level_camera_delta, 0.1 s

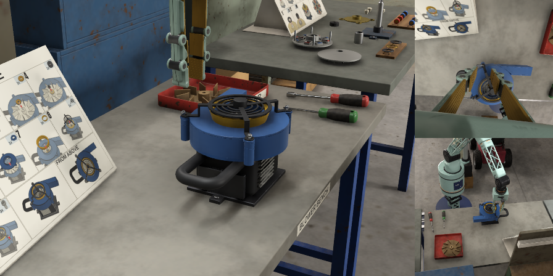R -34 362 1157, 0 100 0, 55 0 84, 44. Base. Camera 603, 0 40 92, 100 0 0

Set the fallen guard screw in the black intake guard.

R500501500500505500500 B500500500
